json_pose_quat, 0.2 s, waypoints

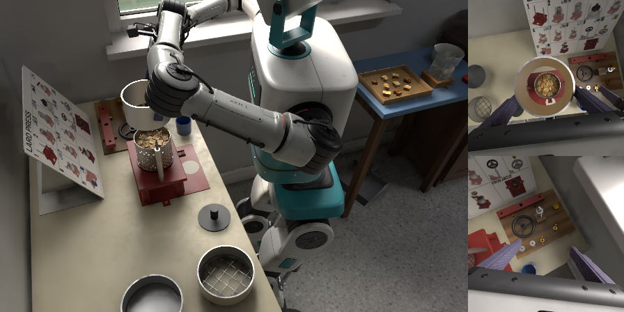R 420 -371 163, 32 -11 -94, -33 -94 0, 128. L 412 -82 304, 28 9 -96, 28 -96 -1, 126. Base. Camera 284 798 997, -8 -69 -72, -100 8 4
{"right": {"position": [0.420, -0.371, 0.163], "rotation": [0.029, 0.971, -0.165, 0.172], "gripper": 0.128}, "left": {"position": [0.412, -0.082, 0.304], "rotation": [0.024, -0.979, -0.138, -0.145], "gripper": 0.126}, "base": [0.000, 0.000, 0.000]}

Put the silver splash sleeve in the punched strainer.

{"left": {"position": [0.412, -0.084, 0.260], "rotation": [0.022, -0.979, -0.139, -0.147], "gripper": 0.100}}
